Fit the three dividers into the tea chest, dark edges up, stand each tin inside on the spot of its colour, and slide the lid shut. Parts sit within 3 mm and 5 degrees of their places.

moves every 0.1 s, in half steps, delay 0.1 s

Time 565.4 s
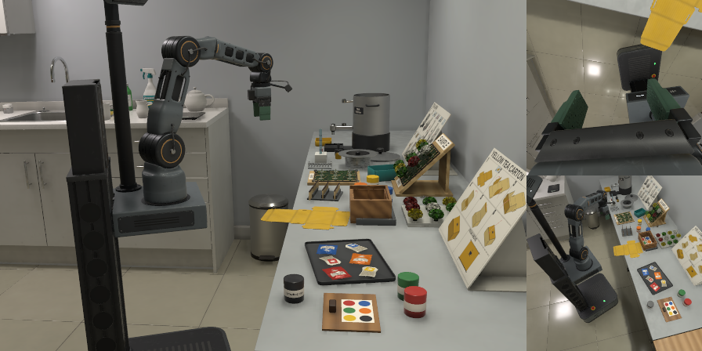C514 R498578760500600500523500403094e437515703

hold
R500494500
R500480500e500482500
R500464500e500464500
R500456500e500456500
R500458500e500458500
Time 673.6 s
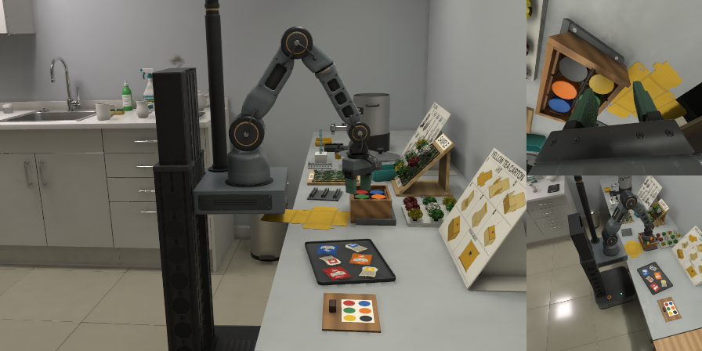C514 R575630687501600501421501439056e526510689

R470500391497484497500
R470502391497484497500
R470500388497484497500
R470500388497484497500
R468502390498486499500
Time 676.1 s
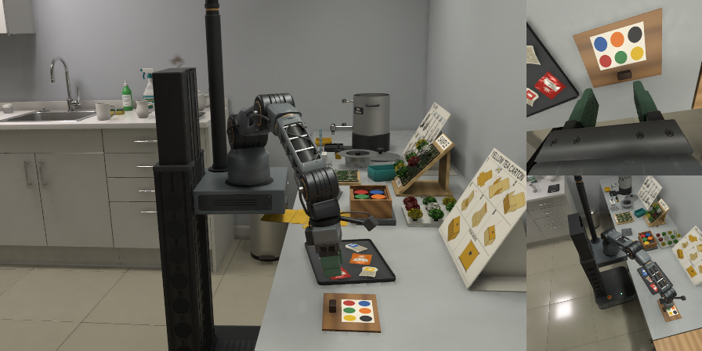C514 R538635541516599498484501401056e507557618

R502526494497496500500
R501510498
hold
hold
R500514500500500500491
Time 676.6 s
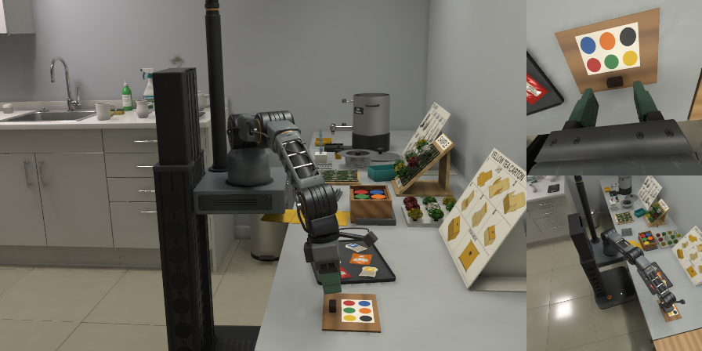C514 R537642538517599498488500401056e507565616

R500532500
R500542500
R499544502
R499542502498498499500
R500534500
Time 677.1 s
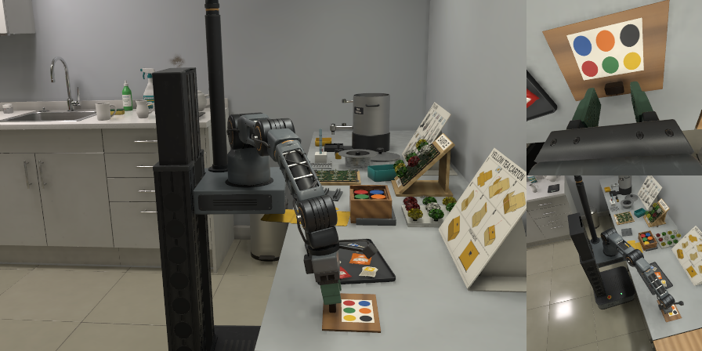C514 R537650538517599498488500401047e507571616

R500518500
hold
R500500500
R500500500500500500472
hold
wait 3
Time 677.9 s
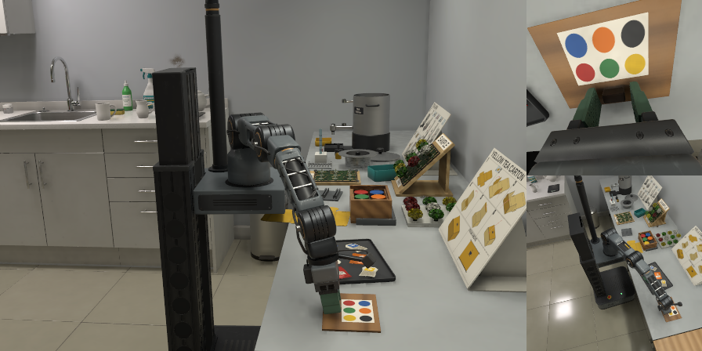C514 R537654538517598498488500401047e507574615

hold
hold
hold
hold
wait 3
R502480501
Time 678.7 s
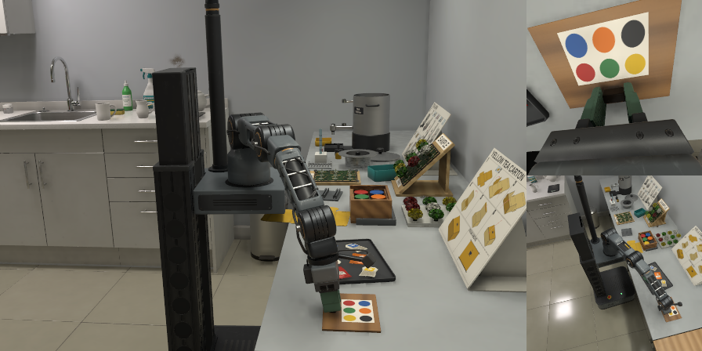C514 R537654538517598498488500401031e507574615

R502456501
R500432500
R500418500
R500406500
R500404500
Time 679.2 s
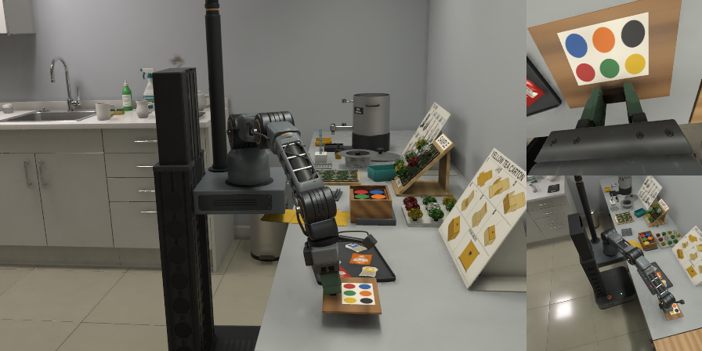C514 R537641538517598497488499401031e507564617

R500408500
R500420500
R500440500
R500458500
R500478500
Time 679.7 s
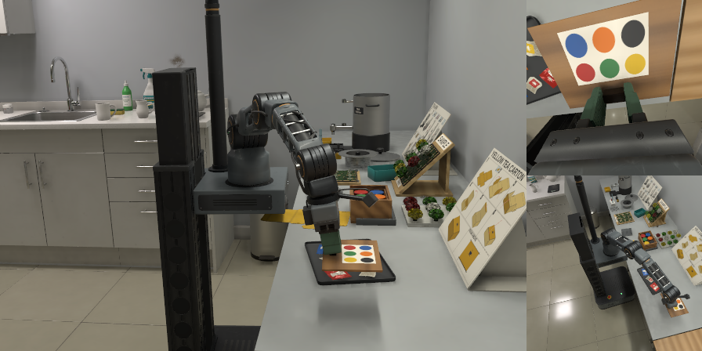C514 R537619538517598497488499401031e506553619

hold
hold
B499500500
B492500500
B478500500
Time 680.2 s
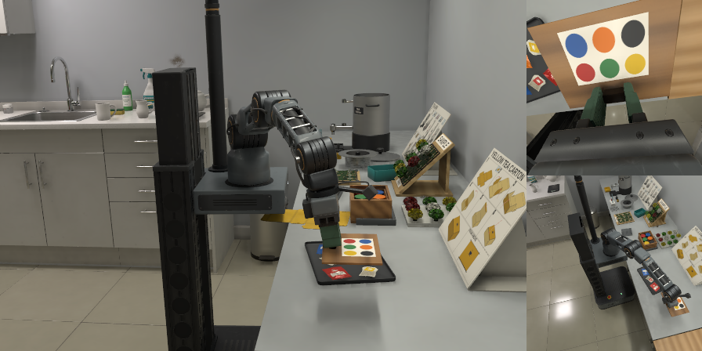C514 R537616538517598498488500401031e506552620

B463500500
B452500499
B446500499
B444500499
B448500500
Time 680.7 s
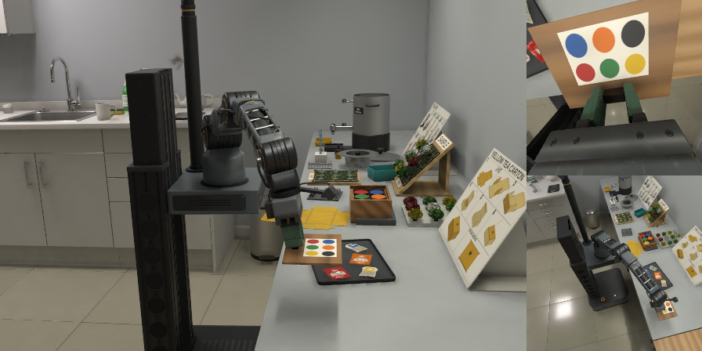C514 R513616540517598498488500401031e486552621

B455500500
B469500500
B484500500
hold
hold
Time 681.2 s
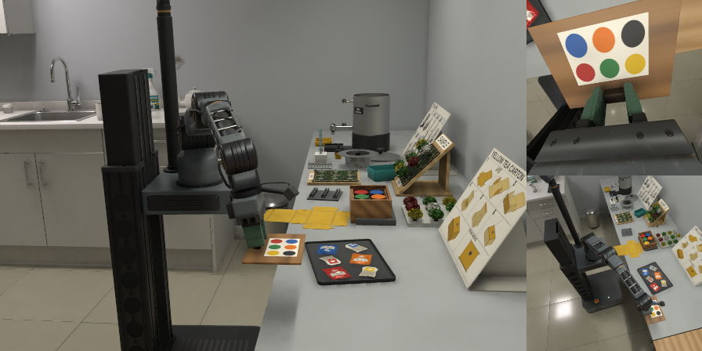C514 R496616541517598498488500401031e465552623

hold
hold
R506500518
R511502537
R519502562
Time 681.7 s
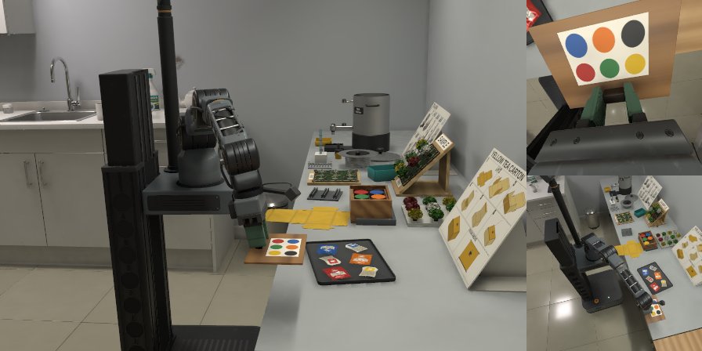C514 R497617544517598498488500401031e466550624

R523504580
R529504595
R529504601
R531506605
R531508605
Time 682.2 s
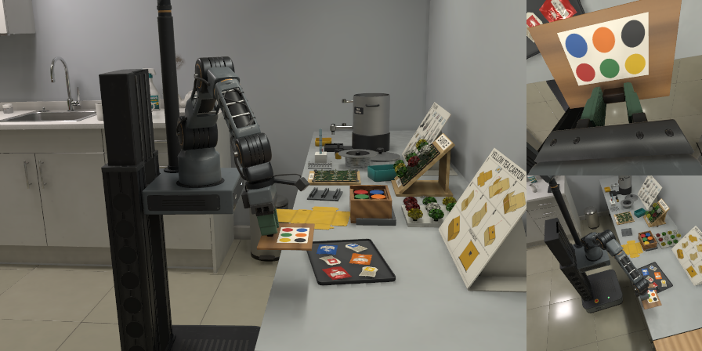C514 R504618567517598497488499401031e468530637

R531508605
R530508604
R530506604
R531506602
R532506603
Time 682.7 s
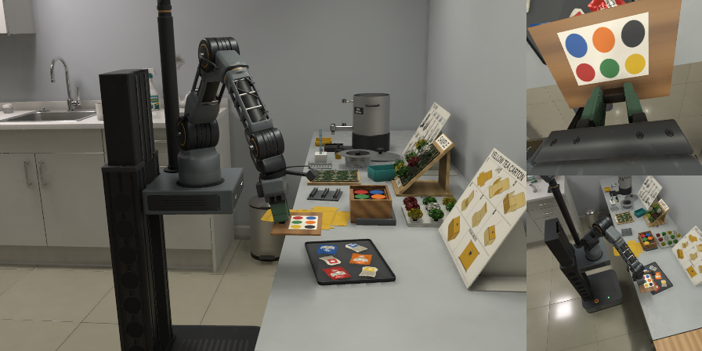C514 R512620596517598497488499401031e470517652

R532506603
R531506605
R531508602
R531508602
R532506603
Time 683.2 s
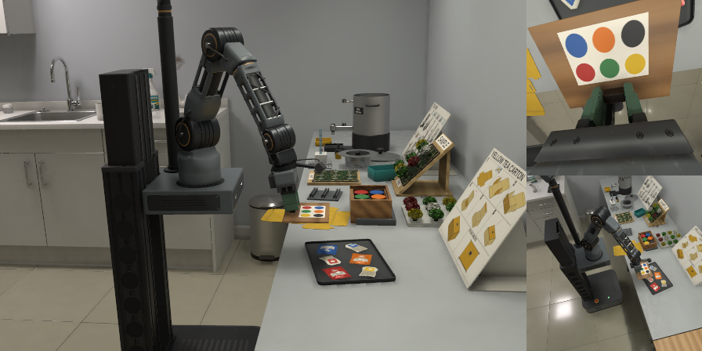C514 R520622624517599497488499401031e472510665

R532506603
R532506603
R531506602500502500500
R532506603
R532506603
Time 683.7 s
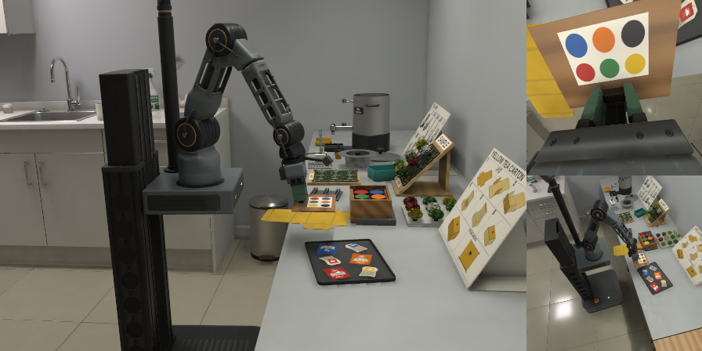C514 R527624652517599496487498401031e474507677

R532508603
R532508603
R532508603
R532506603
R534506602
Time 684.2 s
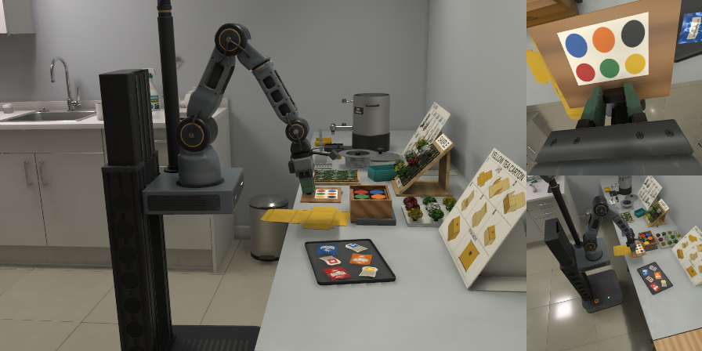C514 R535626681517599496487498401031e479507688

R534508602
R534512602
R531522595
R526530583
R518534553
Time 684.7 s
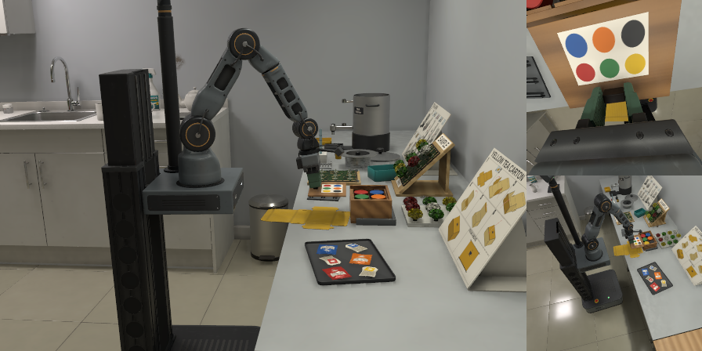C514 R543630707516599496487499401031e486511700

R510534529
R507522511
hold
hold
hold
hold
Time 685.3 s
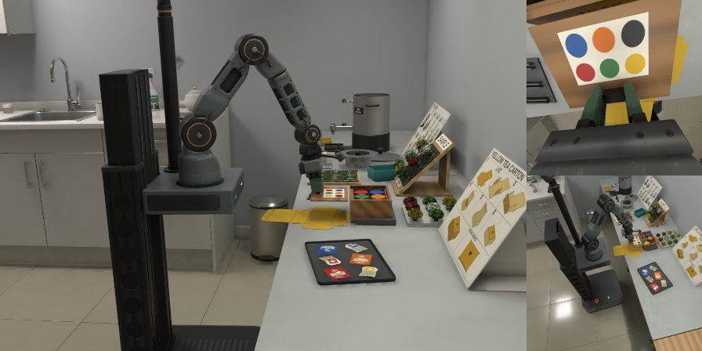C514 R545636713517599497487499401031e492515705

R506500499
R511498499
R514500499
R515500497
R513502497502498501500
R508504499
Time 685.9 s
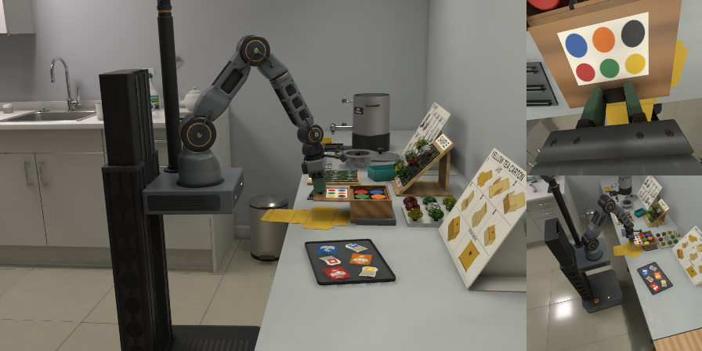C514 R548636713517599497487499401031e493516704

R511504499500500500500
R518502497
R524500496
R527500496
R539500496
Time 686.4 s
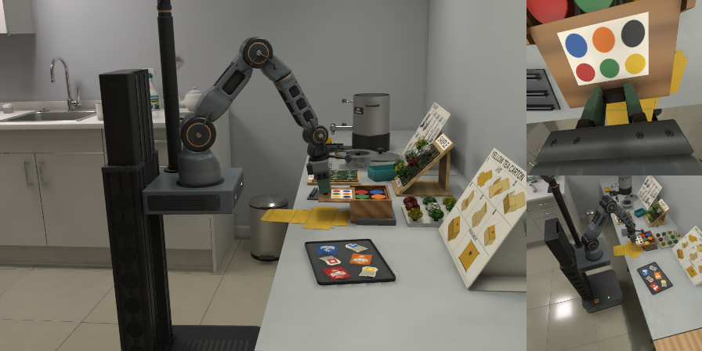C514 R552637712516599498488500401031e496518704

R552502493
R560502489
R562500491
R560500492498500499500
R556500491
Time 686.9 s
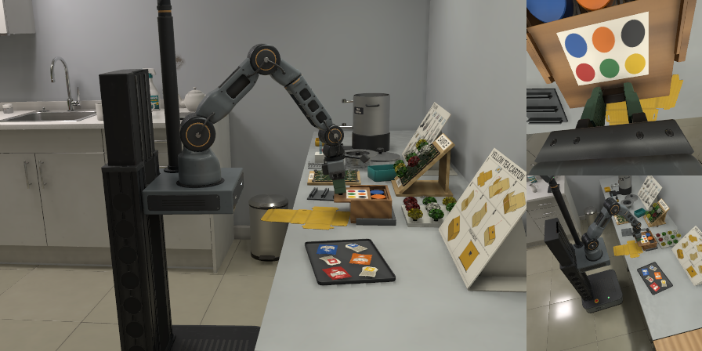C514 R566637711516599498488500401031e502524703

R543500494
R532500495
R524500496
R520500498
R511500499
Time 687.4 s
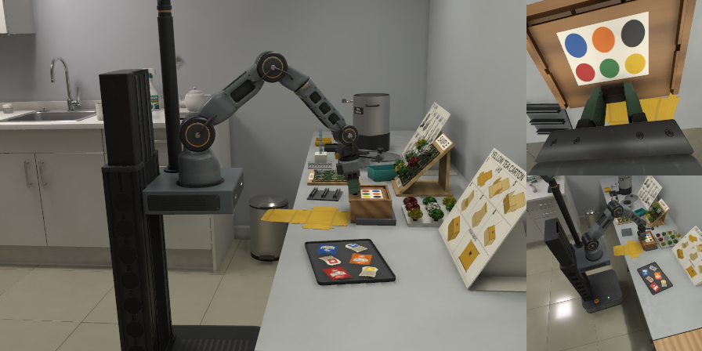C514 R577637709516599497488499401031e507529702

hold
R503500500
hold
R503500500500500497515
hold
hold
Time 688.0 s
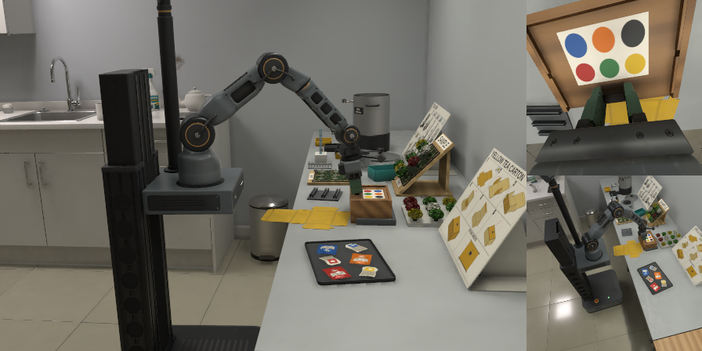C514 R578637709517599497488499401031e508530702

R503500500500500500500
hold
hold
R500500500
hold
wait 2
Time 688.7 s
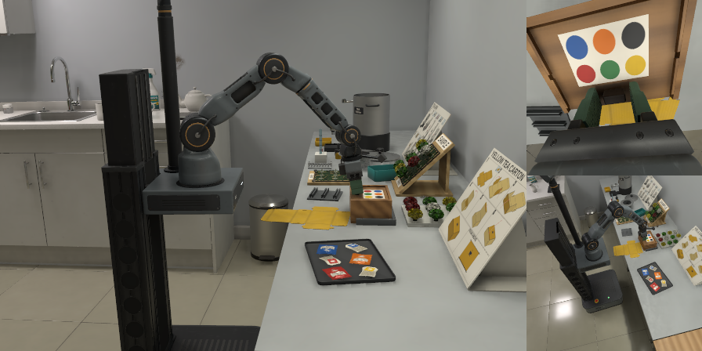C514 R578637709517599497488499401046e508530702

R500480500
R498458499500500500540
R491432498500500500540
R478416498500500500540
R453416495500500500540
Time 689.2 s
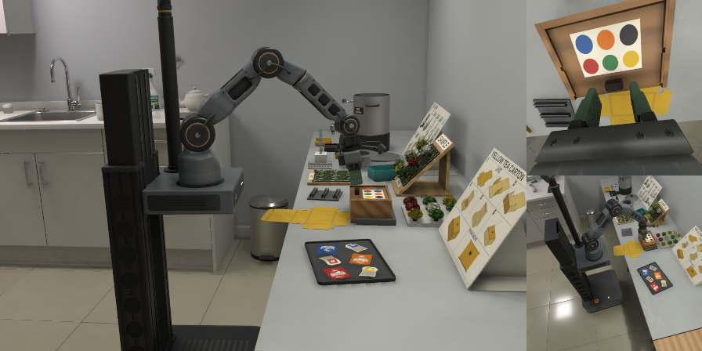C514 R577626709517599497488500401046e504525702

R424428492500500500540
R408454490500500500539
R408476490
R425492491
R445496494
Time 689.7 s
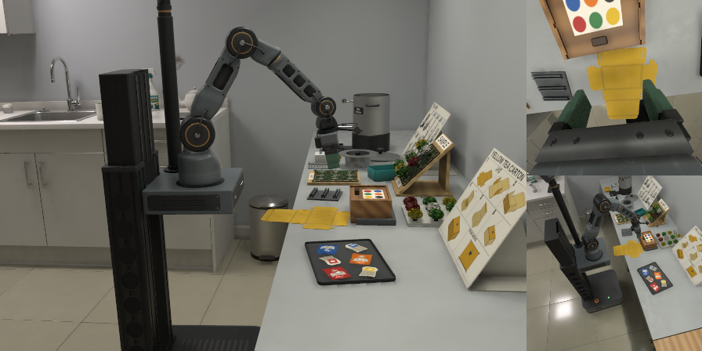C514 R556612706518598498488500401086e484510699

R471498497
hold
R500502500
hold
hold
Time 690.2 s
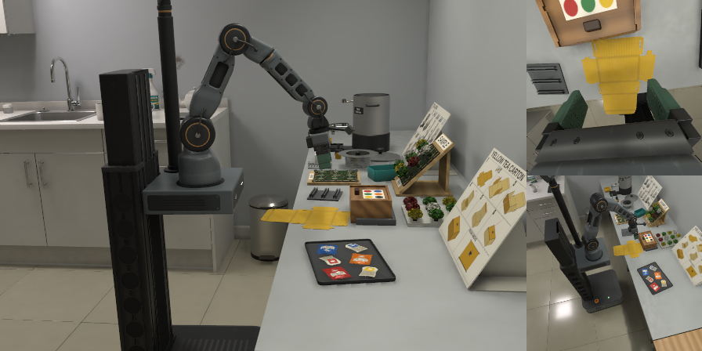C514 R551612706517598497488500401094e479507699

hold
hold
hold
hold
hold
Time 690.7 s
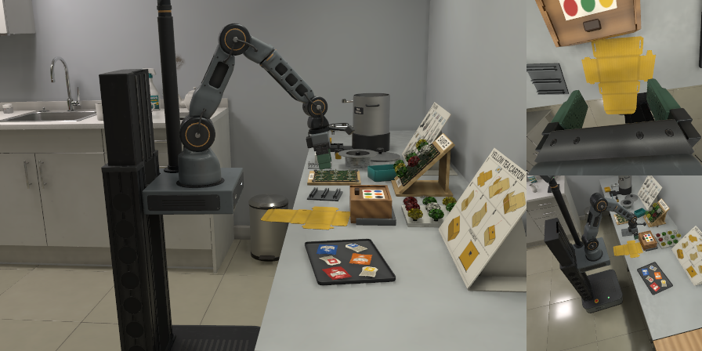C514 R551612706517598497488500401094e479507699

hold
hold
hold
hold
hold
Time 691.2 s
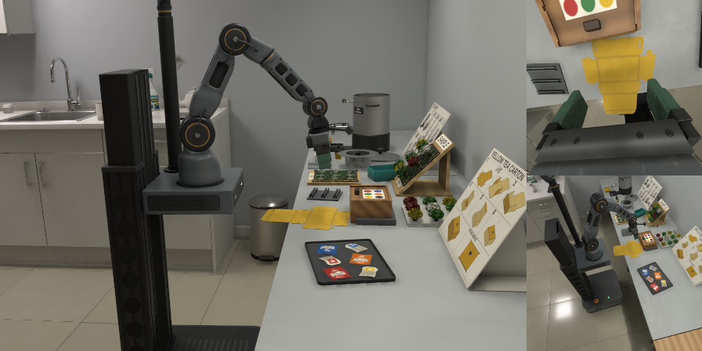C514 R551612706517598497488500401094e479507699

done
